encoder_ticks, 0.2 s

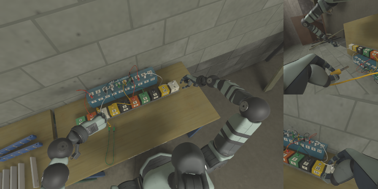R joints 164 26 -26 110 -30 -18 0, 506 -301 1070, 7 57 -82, 99 -13 -1, 16, tips 12 19 104, 13 59 105, 5 36 62, -8 34 56. L joints 157 62 90 104 66 -43 -129, 394 200 1328, 78 -14 -61, 17 98 -1, 3, tips 13 -29 104, 13 -50 105, 6 -38 52, -8 -37 47. Torso joints 701. Base. Camera 120 82 1915, 45 -12 -89, -37 -93 -6
3917,2349,1755,3295,1709,1838,2044,16,12,19,104,13,59,105,5,36,62,-8,34,56,3830,2749,3069,3228,2800,1558,586,3,13,-29,104,13,-50,105,6,-38,52,-8,-37,47,701,0,0,2048

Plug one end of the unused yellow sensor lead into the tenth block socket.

3918,2343,1758,3300,1711,1842,2047,16,12,19,104,13,59,105,5,36,62,-8,34,56,3831,2755,3068,3226,2803,1555,579,0,14,-39,101,14,-40,102,6,-38,52,-8,-36,47,701,0,-50,2048
